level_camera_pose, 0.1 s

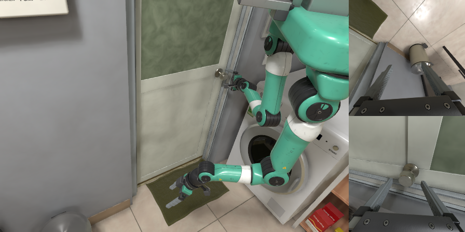R 387 664 1221, -25 29 92, -8 -96 28, 80. L 73 898 540, -47 88 7, -15 0 -99, 80. Base. Camera 1538, 6 63 77, 100 -10 0
R597666555475529592492404528080 L518725385453588507485500401080 B500500500

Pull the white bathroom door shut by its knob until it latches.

R599664548475529592492404528080
